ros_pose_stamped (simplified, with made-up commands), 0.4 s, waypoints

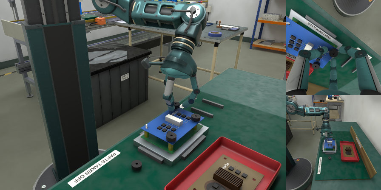R 464 178 87, 0 0 -100, -37 93 0, 36, tips 0 -27 153, 22 13 152, -23 13 153. Base. Camera 928 -242 428, -75 49 -46, 55 84 0
pose: {position: {x: 0.4642, y: 0.1781, z: 0.0865}, orientation: {x: 0.186, y: -0.983, z: -0.002, w: 0.001}}
gripper: {position: 0.0359}
thumb: {thumb_x: 0.0000, thumb_y: -0.0265, thumb_z: 0.1526}
index: {index_x: 0.0225, index_y: 0.0130, index_z: 0.1519}
middle: {middle_x: -0.0227, middle_y: 0.0131, middle_z: 0.1529}
base: {forward: 0.0000, left: 0.0000, turn_left: 0.000}

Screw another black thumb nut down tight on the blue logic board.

pose: {position: {x: 0.4631, y: 0.1774, z: 0.0860}, orientation: {x: 0.592, y: -0.806, z: 0.000, w: -0.001}}
gripper: {position: 0.0360}
index: {index_x: 0.0229, index_y: 0.0129, index_z: 0.1520}
middle: {middle_x: -0.0224, middle_y: 0.0134, middle_z: 0.1529}
